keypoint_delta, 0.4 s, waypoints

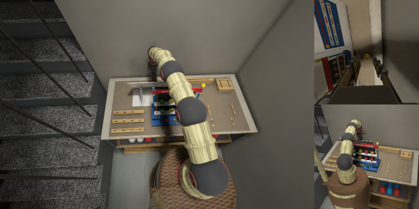R -21 962 795, 1 100 0, 1 0 100, 42. Base. Camera 1035, 0 88 48, 100 0 0

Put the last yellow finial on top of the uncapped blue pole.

R501530501498499522498499478 B500500500
